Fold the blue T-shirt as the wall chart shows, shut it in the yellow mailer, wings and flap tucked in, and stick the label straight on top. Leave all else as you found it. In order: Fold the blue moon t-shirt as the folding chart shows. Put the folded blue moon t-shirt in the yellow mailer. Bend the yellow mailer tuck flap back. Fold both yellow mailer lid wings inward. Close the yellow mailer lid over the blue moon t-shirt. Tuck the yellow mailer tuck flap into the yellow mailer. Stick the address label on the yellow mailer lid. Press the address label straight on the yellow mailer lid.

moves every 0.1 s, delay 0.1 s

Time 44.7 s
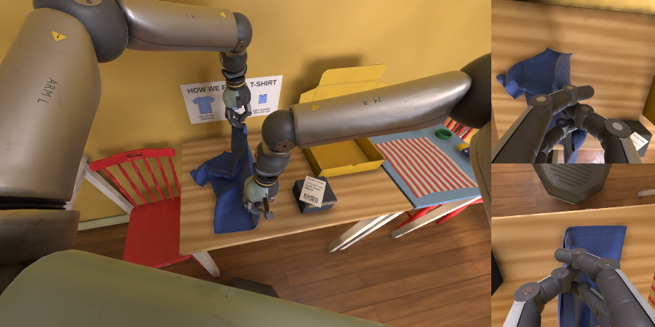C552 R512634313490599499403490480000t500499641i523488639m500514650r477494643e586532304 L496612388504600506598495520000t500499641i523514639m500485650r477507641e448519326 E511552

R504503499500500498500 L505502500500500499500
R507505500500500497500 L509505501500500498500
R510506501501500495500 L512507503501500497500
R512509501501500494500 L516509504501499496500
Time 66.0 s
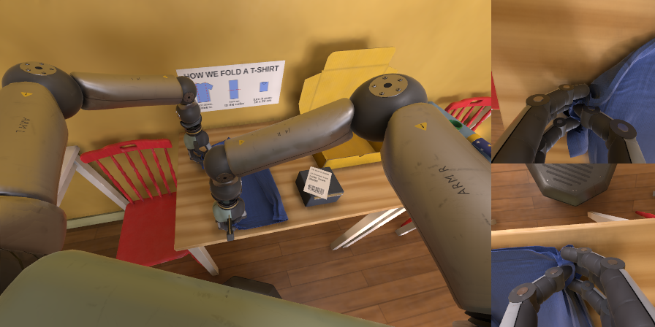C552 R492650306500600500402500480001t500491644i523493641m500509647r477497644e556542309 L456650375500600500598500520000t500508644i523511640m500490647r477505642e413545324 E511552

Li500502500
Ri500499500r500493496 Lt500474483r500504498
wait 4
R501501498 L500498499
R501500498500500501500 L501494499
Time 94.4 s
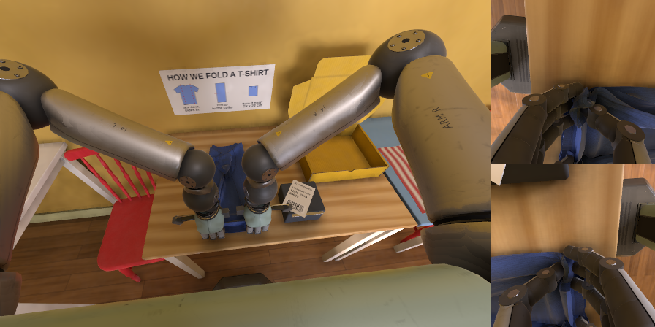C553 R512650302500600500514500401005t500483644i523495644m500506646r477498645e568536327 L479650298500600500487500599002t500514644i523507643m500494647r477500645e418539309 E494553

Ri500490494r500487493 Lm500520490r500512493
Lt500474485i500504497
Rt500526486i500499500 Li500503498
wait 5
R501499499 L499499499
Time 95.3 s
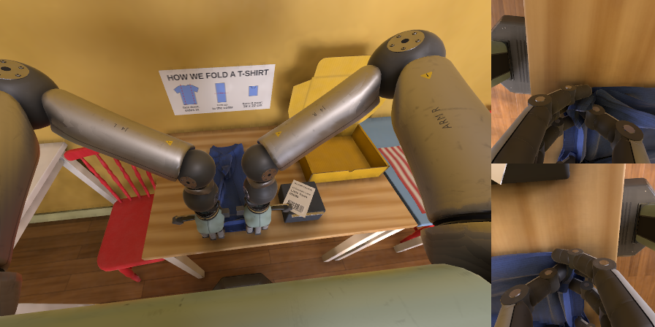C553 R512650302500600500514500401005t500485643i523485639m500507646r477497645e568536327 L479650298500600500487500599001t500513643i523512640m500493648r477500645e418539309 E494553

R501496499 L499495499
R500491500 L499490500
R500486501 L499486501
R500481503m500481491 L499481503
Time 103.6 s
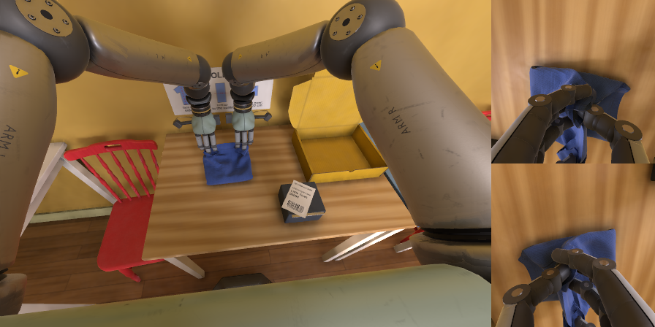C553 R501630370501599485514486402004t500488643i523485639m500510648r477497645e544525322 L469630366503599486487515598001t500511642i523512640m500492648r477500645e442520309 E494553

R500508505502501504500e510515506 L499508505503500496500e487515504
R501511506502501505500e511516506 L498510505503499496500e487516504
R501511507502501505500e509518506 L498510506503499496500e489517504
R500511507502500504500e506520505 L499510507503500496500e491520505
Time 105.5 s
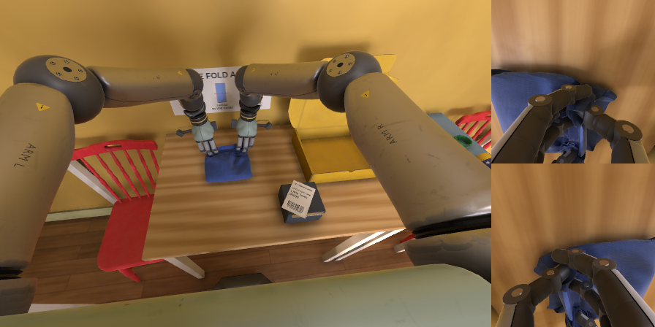C553 R500644379489599490514492401004t500488643i523485639m500510647r477497645e549543326 L467644375514599493488508599001t500511642i523512640m500492648r477500645e434539312 E494553

hold
hold
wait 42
R501500497501500500500 L500500498501499500500
R501500496 L500500496
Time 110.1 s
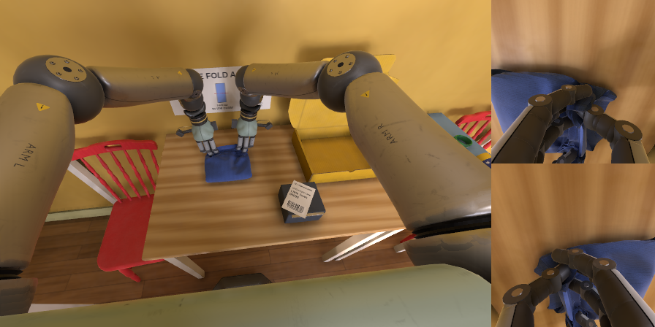C553 R501644379489599490514492401004t500488643i523485639m500510647r477497645e549542326 L467644375514599494488508599001t500511642i523512640m500492648r477500645e433539312 E494553

R501500495502500501500 L500500495502500500500e496505499
R501501495 L500500495e493507500
R501501495501501500500 L501501495501500500500
R500500496501501500500 L500501496501500500500
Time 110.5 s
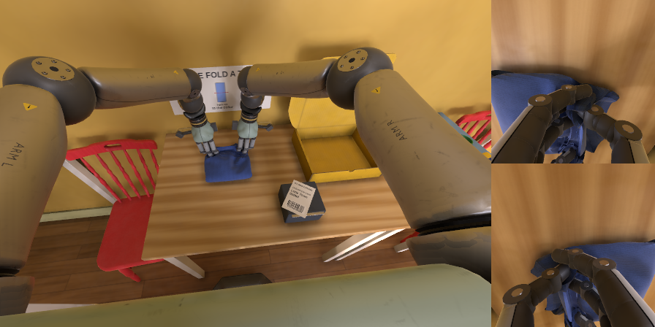C553 R501644378488599492514494401004t500488643i523485639m500510647r477497645e553542326 L467644373514599496488506599001t500511642i523512640m500492648r477500645e430540312 E494553

R501501497501500500500 L500501496
hold
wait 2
Rt500520489i500504501m500483492r500491494 Lt500480489i500499500m500518491r500508495
Rt500506496i500518505m500497496r500507499 Lt500494497i500484505m500503496r500494500
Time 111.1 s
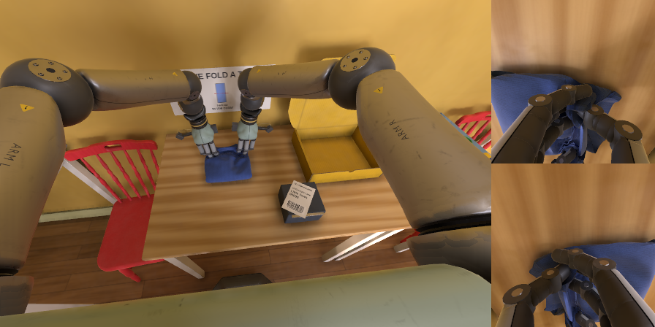C553 R501645377488599493514495401004t500488643i523485639m500510647r477497645e554542326 L467645373514599496488505599001t500511642i523512640m500492648r477500645e429540312 E494553

Rt500489501i500531507m500512499r500523501 Lt500512501i500469506m500486498r500483501
Rt500483502i500533506m500517499r500528501 Lt500519502i500465505m500481498r500478501
R500499498t500480503i500526504m500518500r500525501 Lt500522503i500471503m500480499r500477501
Rt500486502i500519502m500512500r500515501 Lt500517502m500488500
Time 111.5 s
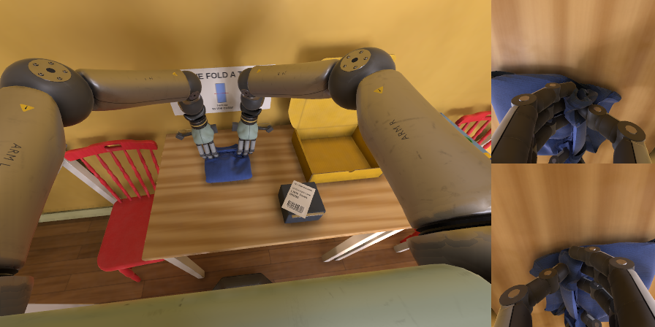C553 R501645377488599493514495401025t500479643i523514646m500521646r477519646e554542326 L467645373514599496488505599023t500521643i523484646m500479646r477483646e429540312 E494553

Rt500494501m500505500r500506501 Lt500507501m500495500r500492500
Ri500506500 Lt500501500i500497500
Ri500502500m500499500 Lm500501500
Lt500497499i500502499r500501500
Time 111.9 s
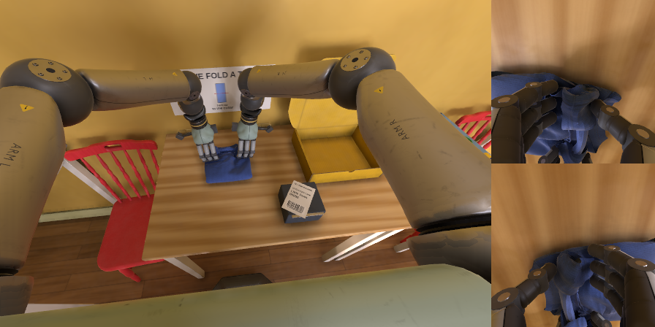C553 R501645377488599493514495401042t500470645i523528647m500529646r477528647e554542326 L467645373514599496488505599042t500531645i523472647m500471646r477472646e429540312 E494553

Lt500494499i500504499m500503500r500502500
Lt500492498i500505499m500504499r500504499
Lt500493499r500504500
Lt500497500i500503500m500502500
hold
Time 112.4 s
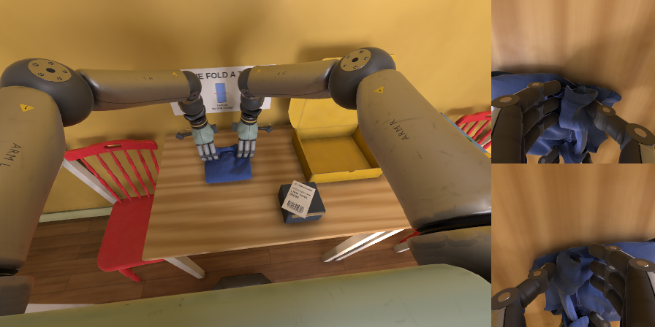C553 R501645377488599493514495401041t500470645i523528647m500528646r477528647e554542326 L467645373514599496488505599031t500524643i523477646m500475646r477476646e429540312 E494553

Lt500501501
R500499499501500500500 L500499499501500501500
R500499500 L500500500t500501501
R500500501502500500500 L500500501502499501500
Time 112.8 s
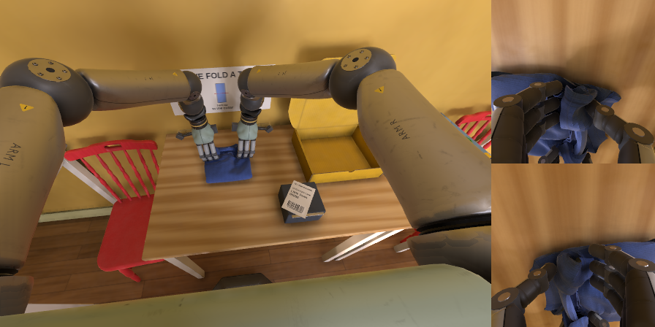C553 R501645377488599494514496401041t500470645i523528647m500528646r477528647e554541326 L467645373513599497488505599031t500525644i523478646m500475646r477477646e429540312 E494553

R500501503504501499500 L501500503504499501500t500501500
R500500504505501499500 L501500505505499501500
R499499506506501499500 L500500506505499502500i500500501
R499499507506501500500 L500500507506500502500
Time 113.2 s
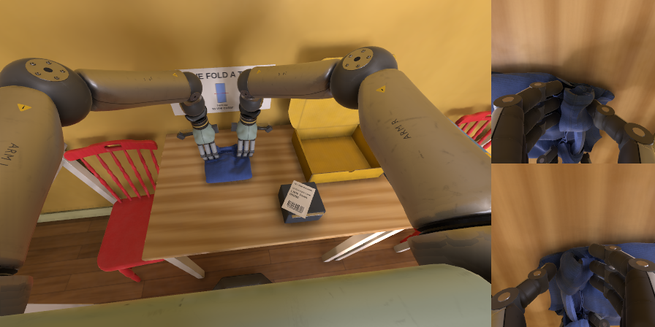C553 R500645380489599501513502401041t500470645i523528647m500528646r477528647e555541326 L467645376511599503486498599032t500525644i523478646m500475646r477477646e428540312 E494553

R499500507506500500500 L500499508506500502500
R499499508506500500500 L500499508506499501500
R499498509506501500500 L500498508506499501500
R499498509506501501500 L499498509506499501500
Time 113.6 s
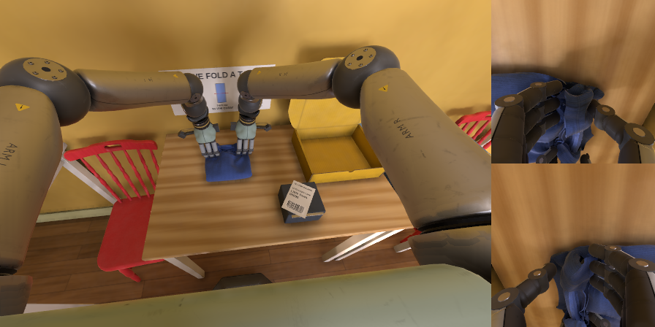C553 R500645384489599509512510401041t500470645i523528647m500528646r477528647e555541326 L467645379509599511486490598032t500526644i523478647m500475646r477477646e428540311 E494553

R499497509506501501500 L498497510506499501500
R499497509505500500500 L499497509505500501500
R499497509505500500500 L499497509505500500500
R499498509505501501500 L498498509505499500500
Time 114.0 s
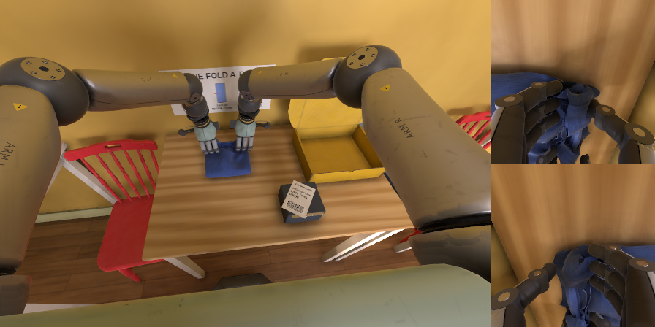C553 R499644388488598517512518402041t500470645i523528647m500528646r477528647e556541326 L467644384507598519485482597032t500526644i523478647m500475646r477477646e427540311 E494553

R499499509504501501500 L498499508504499500500
R500499509504500501500 L500499509504500501500
R500499509504500501500 L499499509504500501500
R500500508503500500500 L499500508503500500500
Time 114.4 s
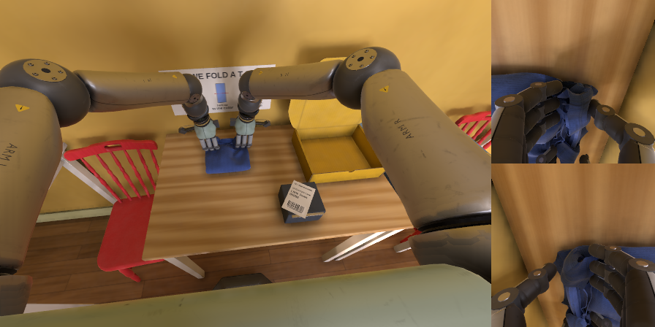C553 R499644393487596523510524404041t500470645i523528647m500528646r477528647e556542326 L466644389506597525485476596032t500526644i523478647m500475646r477477646e428540311 E494553

R499501506503500500500 L499500507502500500500
R499501504 L499501505502500500500
R500502503 L500502503
R500503501 L500503501
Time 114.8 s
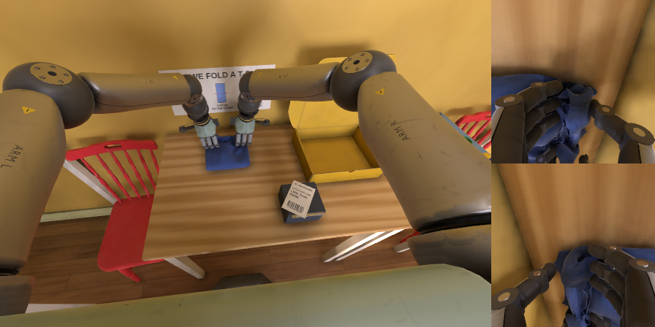C553 R498645396487596526510527404041t500470645i523528647m500528646r477528647e555543326 L465645392506596528485473595032t500526644i523478647m500475646r477477646e428541312 E494553

R500504500 L500504500
R500504500 L500504500
R500503500e499511500 L501503499e502510502
Re499511500 Le500510501
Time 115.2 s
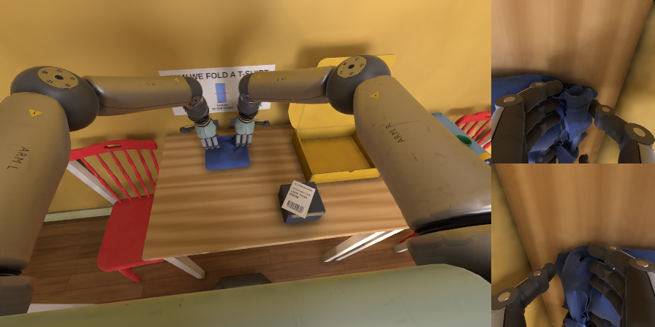C553 R498647397487596526510527404040t500470645i523528647m500528646r477528647e554544327 L465647393506596528485473595032t500526644i523478647m500476646r477477646e429543312 E494553

Rm500500501
R501501499
hold
Rm500501501r500500499 L500500499
hold
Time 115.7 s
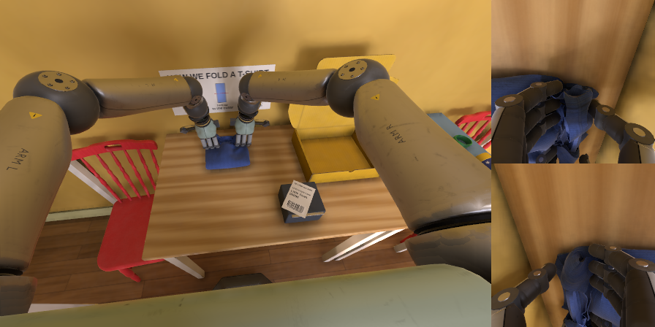C553 R498647397487596526510527404040t500470645i523528647m500527647r477528646e554546327 L465647393506596528485473595031t500526644i523478647m500476646r477477646e428545312 E494553

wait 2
Rm500502501
Rr500500501
R500501499 L500501499
R500502499
R501503499 L500502499
R501503498m500503501
R501503497 L500502498
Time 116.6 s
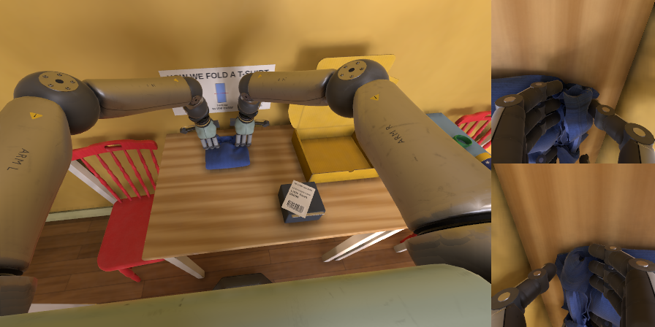C553 R498647397487596526510527404040t500470645i523528647m500527647r477528647e554546327 L465647393506596528484473595031t500526644i523478647m500477646r477477646e429545312 E494553

R501503496 L501501496
R501502495m500504501 L501501495
R501502493m500505501 L500501493
R501502491m500507501r500501500 L501501492r500499501
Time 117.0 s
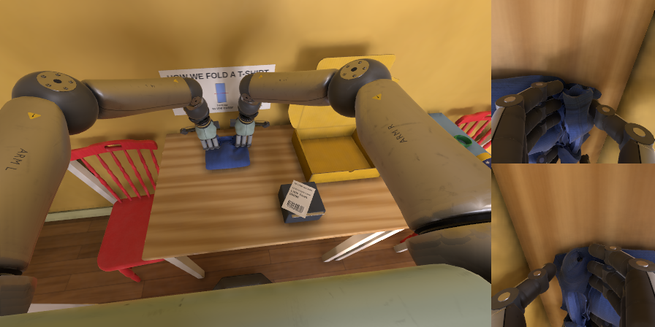C553 R498647396487596526510527404037t500470645i523528647m500525646r477527647e555546327 L466647392506596528485473595029t500526644i523479647m500478645r477477646e428545312 E494553

R502502489 L501500490
R502502488m500508502r500502500 L501500489
R502502487m500509502 L501500488
R502502486 L501500486
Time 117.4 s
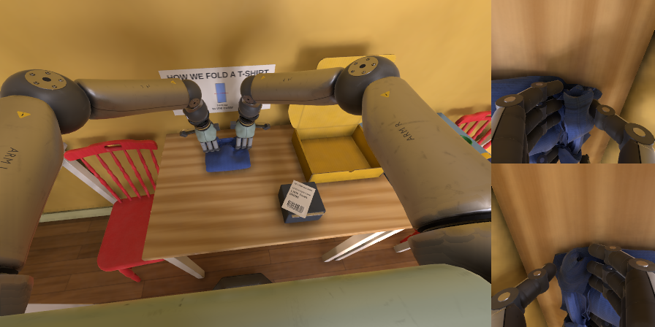C553 R498647392487596526510528404038t500470645i523528647m500525646r477527646e559545327 L466647388506596529485473595029t500526644i523479647m500479645r477478646e424544311 E494553

R502502484m500510502r500502500 L501501485
R502502483r500502500 L502501484
R503502482m500511502 L502500483
R503502480 L502500482
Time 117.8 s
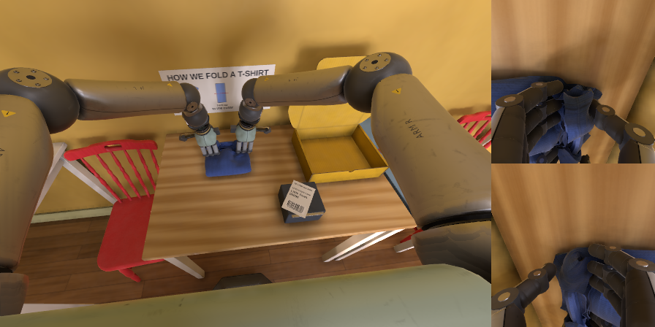C553 R499647386487596526510528404038t500470645i523528647m500526646r477528646e564543327 L467648382506596529484473595029t500526644i523479647m500479645r477478646e420542310 E494553

R503502479m500511502 L502501481
R503502480m500511502 L502501480
R503502480 L502500481
R502502482m500511502r500501501 L501500483
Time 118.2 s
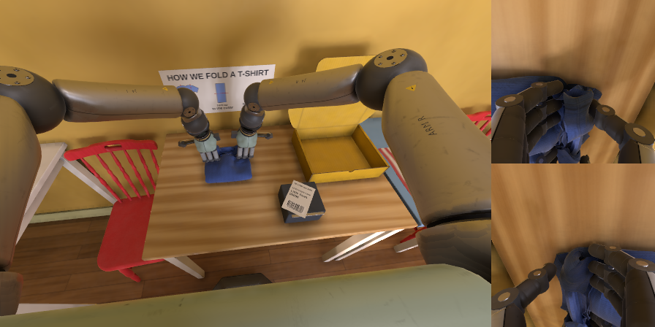C553 R500647380487596526510528404040t500470645i523528647m500527646r477528646e567542327 L468648375506596529484472595029t500526644i523479647m500479645r477478646e417542309 E494553

R502502485 L501501486e498498499
R502503489 L501501490
R502503492e499499500 L501500493
hold
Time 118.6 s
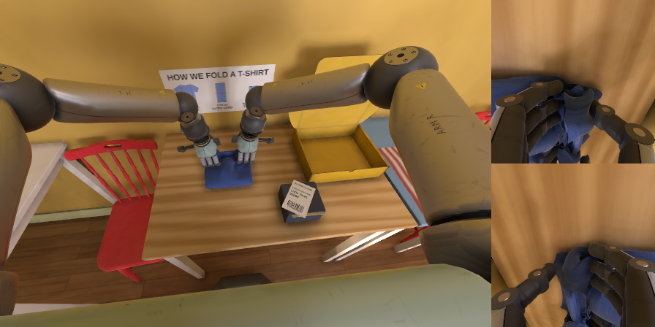C553 R501647374486596526510528404040t500470645i523528647m500528646r477529647e570541327 L468647369506596529485473595029t500526644i523479647m500479645r477478646e414540308 E494553

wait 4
Rm500511502
Rr500500499
R501501497 L500499499
R501499497 L500497498
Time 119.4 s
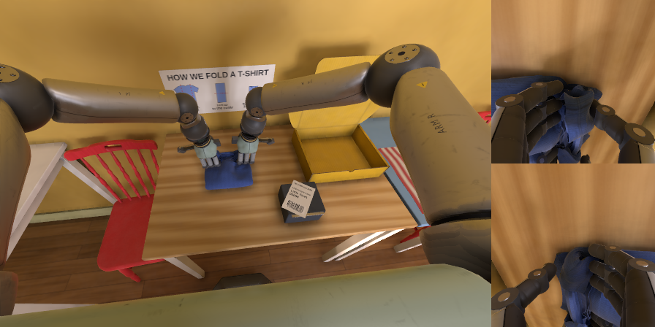C553 R501647373487596526510527404041t500470645i523528647m500528646r477528646e570540327 L469647369506596528485473595029t500526644i523479647m500479645r477478646e415540308 E494553

R501495496499500500500m500510502 L499492497499500500500
R502490495 L499487496498500500500m500498501
R503486494498500499500 L499484494498500500500
R503483493497500499500m500501501r500499501 L499482492497500500500
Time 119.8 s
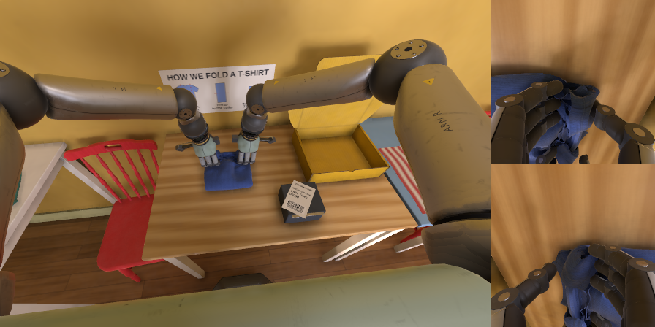C553 R502644372487596525510526404049t500470645i523528647m500536648r477529646e571539326 L468644367506596526484475596031t500526644i523478647m500476646r477477647e414538307 E494553

R503482493497500500500m500494499 L497482491497500500500
R505483493497500500500m500491498 L495482491497501500500t500502500i500496500m500498500r500497500
R507483494496500499500 L493483490496501500500t500504500i500494500m500496500r500495500
R508483493496499499500 L492483489496500500500
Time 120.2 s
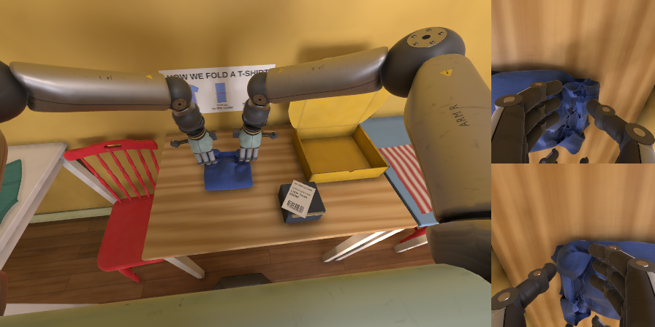C553 R504636369488597519510520403043t500470645i523528647m500530647r477528647e574533325 L466635363507598521485480597034t500527644i523475647m500475646r477475647e410532305 E494553

R509484492496499500500m500498500 L490485488496500499500
R510485492495499500500 L489486487495500499500
R510487492495500499500m500499500 L489487487495501500500
R510488493496500499500 L490489488496501500500
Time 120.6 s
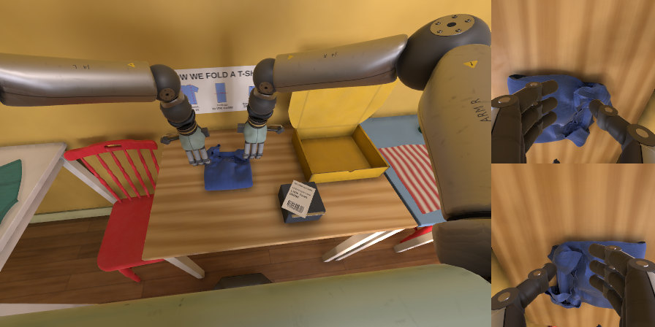C553 R508630366488598513512514402041t500470645i523528647m500528647r477528647e577530324 L462630359508599515485486598039t500529644i523472647m500472646r477472647e407529302 E494553

R508491494497500500500 L491492491497500500500
R506494496498500500500 L494495493498500500500
R503496497 L497497495
hold
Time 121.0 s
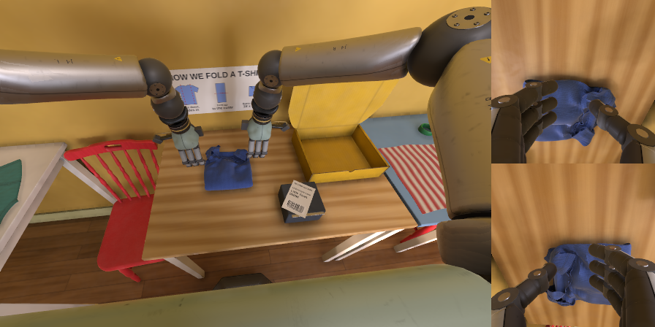C553 R511627364489599509512510401041t500470645i523528647m500528647r477528647e580528323 L459627355508599511486490598039t500530644i523472647m500472646r477472647e403527299 E494553

hold
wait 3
R499499497t500499500i500502500m500501500r500502500
R498499494501500499500t500495500i500505500m500505500r500505500 L500500500
R496500491502500499500t500494500i500507500m500507500r500507500 L500499501
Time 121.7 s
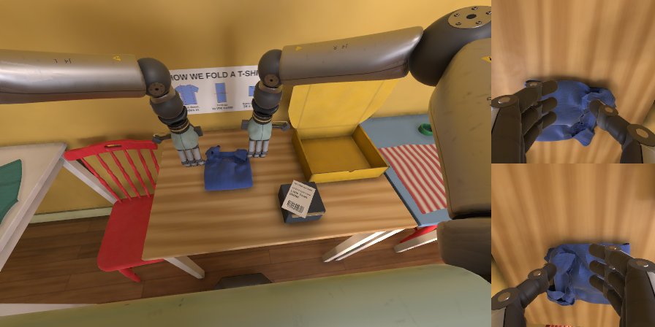C553 R511627364489599509512510401041t500470645i523528647m500528647r477528647e580528323 L459627355508599511486490598039t500530644i523472647m500472646r477472647e403527299 E494553

R494500489503500499500 L500499501
R493500485503500498500 L501499501
R491500483504500498500t500498500 L501499502500500499500e505499502
R489501481505500498500e488496501 L501499503
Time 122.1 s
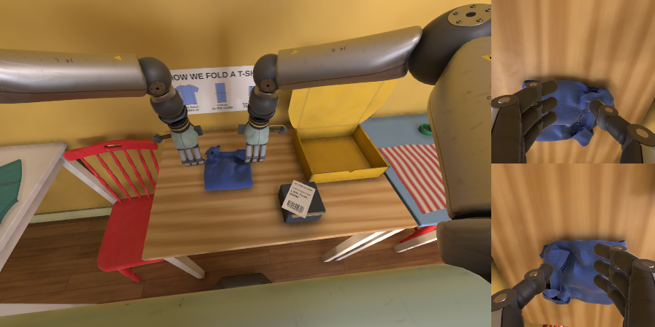C553 R508627359491599513512514402052t500465645i523534647m500534647r477534647e579527323 L459627356508599511486490598039t500530644i523472647m500472646r477472647e403527300 E494553

R489502479505500498500 L501499503
R488502478506500498500 L501499504
R488503477506501498500 L501500504
R489503479506501498500 L501499504
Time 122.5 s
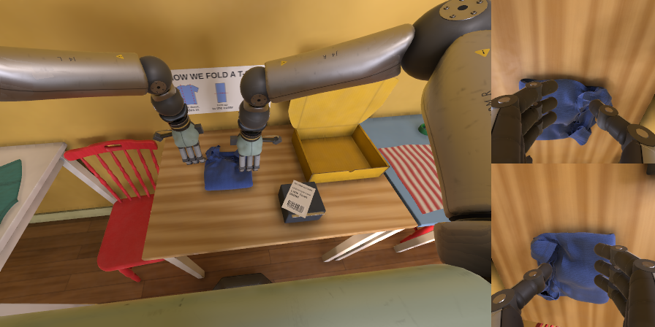C553 R503628350494597522512523403053t500464645i523535647m500535647r477535647e572525323 L459627358509599511486490598039t500530644i523472647m500472646r477472647e405527301 E494553

R489504480506500499500 L501499504
R488504479506500500500 L501499504
R489505480506500500500 L501499503
R490507480507500500500 L501499503500500499500
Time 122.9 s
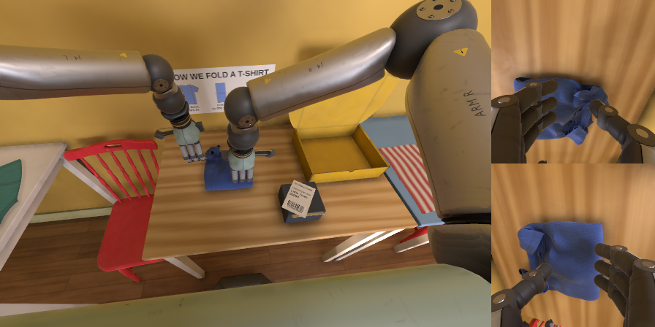C553 R498629342495595530512531406053t500464645i523535647m500535647r477535647e567525324 L459627360509599511486490598039t500530644i523472647m500472646r477472647e406527301 E494553

R489509480508500500500 L501500504
R489512480508500500500e469506500 L501500504
R489516481508500501500e467508499 L501499503
R491517484507500501500e473513500 L501499503
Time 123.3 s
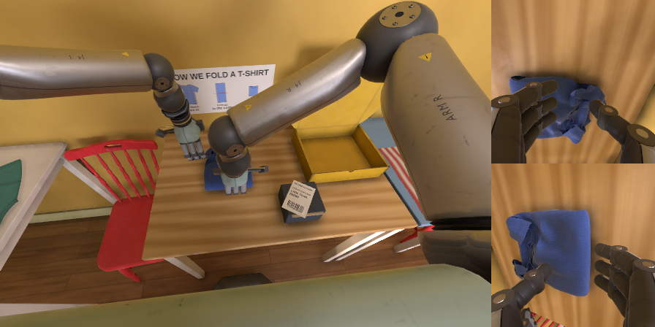C553 R493635333495590542512543410053t500464645i523535647m500535647r477535647e551528324 L460627362510599511486490599039t500530644i523472647m500472646r477472647e407527302 E494553

R494517489505500501500e479515500 L501499504
R497516496 L501499503
R499514502 L501499503
R501511505 L501499502
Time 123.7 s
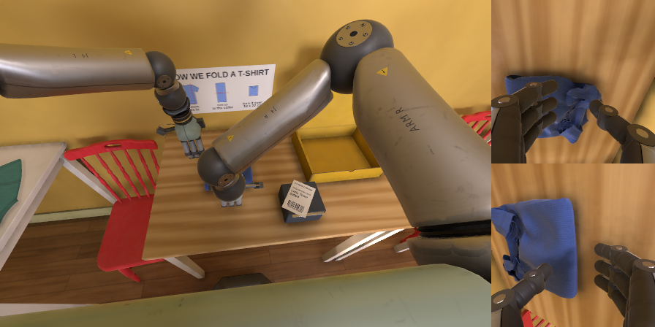C553 R490641330493588548512548413053t500464645i523535647m500535647r477535647e546532324 L460626364510599511486490598039t500530644i523472647m500472646r477472647e409527303 E494553

R501509506 L502499501
R500506505
R500503504 L501499500
R501501502
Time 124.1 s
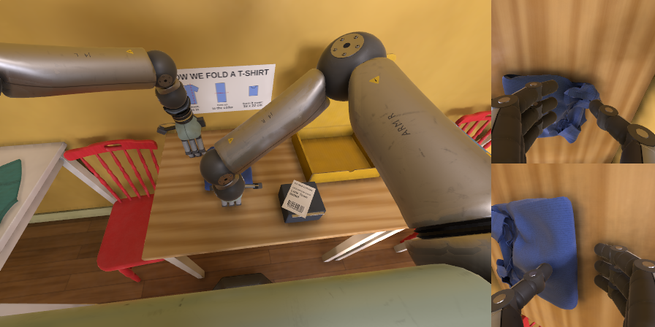C553 R490646333493588547512548413053t500464645i523535647m500535647r477535647e546536325 L460627365510599511486490598039t500530644i523472647m500472646r477472647e409527303 E494553

R501500500
hold
hold
R500500499498500500500
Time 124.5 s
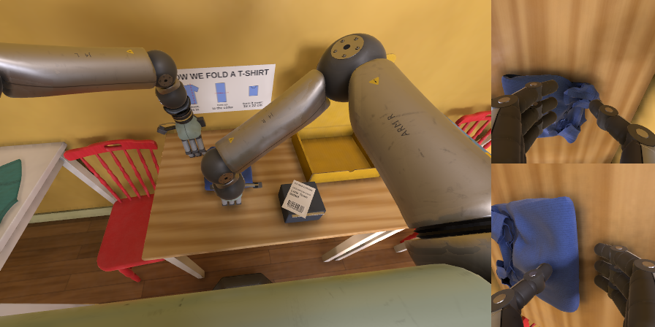C553 R490646333493588547512548413053t500464645i523535647m500535647r477535647e546536325 L460627365510599511486490598039t500530644i523472647m500472646r477472647e409528303 E494553

R500500500496500499500
R500501501494500499500
R500501502492500499500
R501502503491500499500
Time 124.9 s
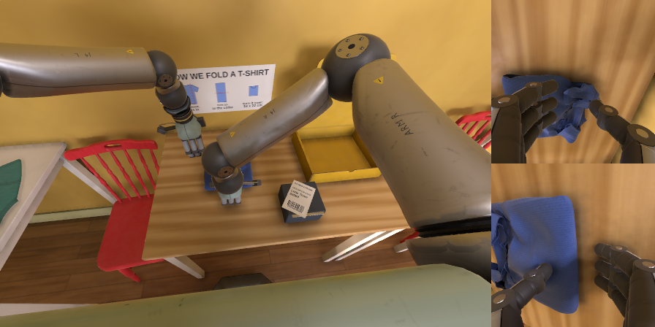C553 R490647334495592539512540409053t500464645i523535647m500535647r477535647e549537325 L460627365510599511486490598039t500530644i523472647m500472646r477472647e409528303 E494553

R500502503491500500500
R500502502490500499500
R500502502491500499500
R500501502493500500500
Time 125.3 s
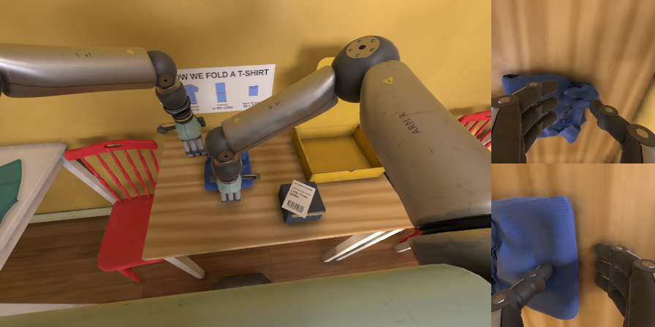C553 R490648335497597526513526404053t500464645i523535647m500535647r477534647e553538326 L460627365510599511486490598039t500530644i523472647m500472646r477472647e409528303 E494553

R500501501495500500500
hold
hold
Rt500499500
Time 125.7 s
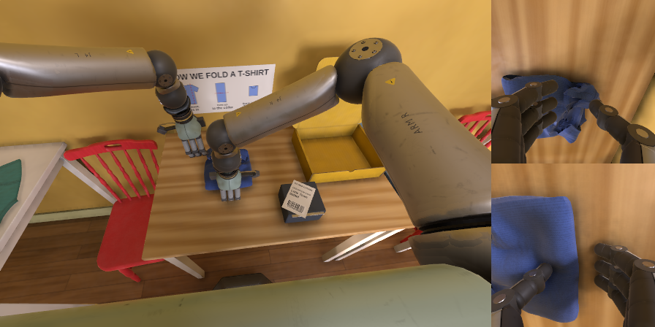C553 R490648335497598521513522403053t500464645i523535647m500535647r477534647e554538326 L460627365510599511486490598039t500530644i523472647m500472646r477472647e409528303 E494553

Rt500500501i500499500m500499500r500499500
R501500500501500500500t500504500i500496500m500496500r500495500
Rt500505500i500495500m500495500
R501500501502500500500t500505500i500495500m500495500r500494500
R500500501503500500500t500505500i500495500m500495500r500494500
R500500501503500501500t500505500i500495500m500495500r500494500
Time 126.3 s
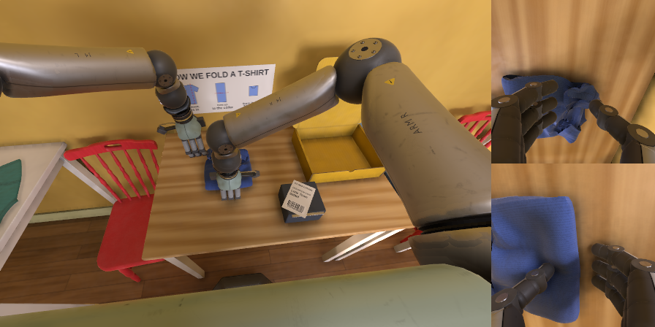C553 R490649336497597523513523404046t500467645i523531647m500531647r477530647e554538326 L460627365510599511486490598039t500530644i523472647m500472646r477472647e409528303 E494553

R500501502503500501500t500505500i500495500m500495500r500494500
R501501502503500500500t500505500i500495500m500495500r500494500
R501501501503500500500t500505500i500495500m500495500r500494500
R501501501t500505500i500495500m500495500r500494500
